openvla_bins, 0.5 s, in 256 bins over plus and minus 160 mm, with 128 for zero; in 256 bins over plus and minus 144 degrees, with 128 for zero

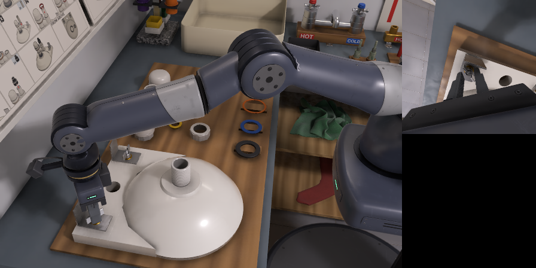R -223 161 824, -2 76 65, -42 -60 68, 24. Base. Camera 1494, 2 -76 -65

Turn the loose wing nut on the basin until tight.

128 135 134 128 128 128 56 128 128 128
